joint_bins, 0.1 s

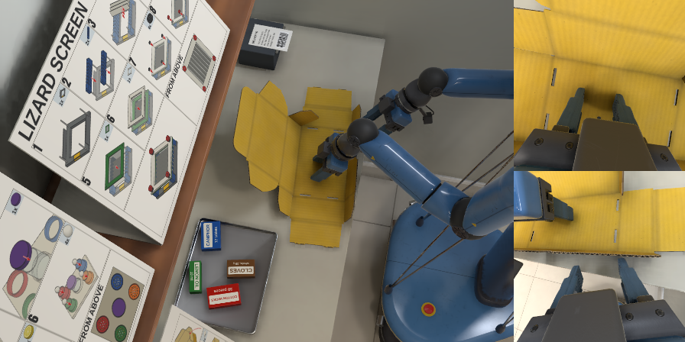R joints -14 -26 121 12 -55 -7, 398 -101 926, 59 31 -74, 34 -93 -12, 58. L joints -30 5 94 -15 -78 36, 511 30 900, 43 4 -90, 9 -100 0, 47. Torso joints 778. Base. Camera 428 880 2506, 13 -44 -89, -97 -23 -3

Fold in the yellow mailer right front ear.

139 131 129 137 112 125 174 128 128 128 128 128 128 40 128 128 128 128
